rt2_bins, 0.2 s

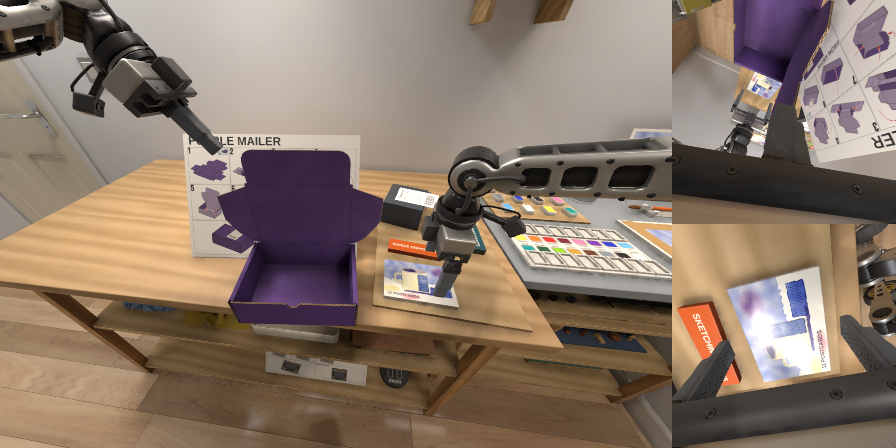R 403 -256 73, 0 0 -100, -95 32 0, 110. L 522 138 299, -14 -57 -81, 99 -6 -13, 0. Base. Head -8 38. Camera 125 -12 426, 78 -11 -62, -14 -99 0

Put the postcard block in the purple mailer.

0 128 128 128 128 128 128 0 134 111 136 124 134 142 255 128 128 128 128 128
